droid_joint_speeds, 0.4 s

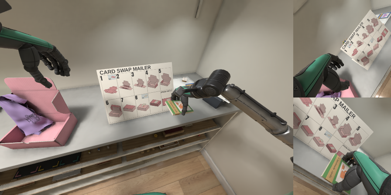R joints 39 57 -27 129 48 -84 37, 473 -204 142, 1 0 -100, 98 18 1, 83, tips 15 -2 124, 21 96 125, 4 96 125, -12 90 122, -28 92 108. L joints 77 63 -30 123 78 -101 37, 443 235 334, 0 1 -100, -98 20 0, 51, tips 15 -14 124, 21 -80 125, 4 -81 125, -13 -81 122, -28 -83 109. Torso joints 231. Base. Head -6 33. Camera 150 -10 490, 75 -8 -66, -10 -99 1

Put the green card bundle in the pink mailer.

[0.00, 0.00, 0.00, 0.00, 0.00, 0.01, 0.00, 0.29, 0.002, -0.003, 0.000, 0.000, 0.000, 0.000, 0.000, 0.000, 0.000, 0.000, 0.000, 0.000, 0.000, 0.000, 0.000, 0.01, -0.01, -0.01, 0.00, -0.01, -0.01, 0.00, 0.46, 0.000, 0.000, 0.000, 0.000, 0.000, 0.000, 0.000, 0.000, 0.000, 0.000, 0.000, 0.000, 0.000, 0.000, 0.000, 0.000, -0.046, 0.236, -0.061, 0.00, 0.00]
